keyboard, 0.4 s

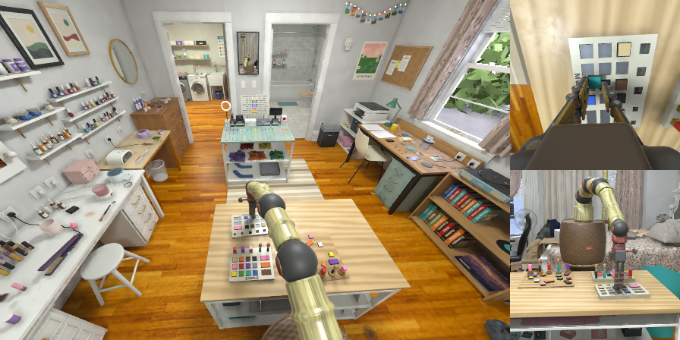R -15 1028 780, 1 100 -2, 13 -2 -99, 27. Base. Camera 1092, 0 62 79, 100 0 0

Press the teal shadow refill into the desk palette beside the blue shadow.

> a15 f11 w9 x9
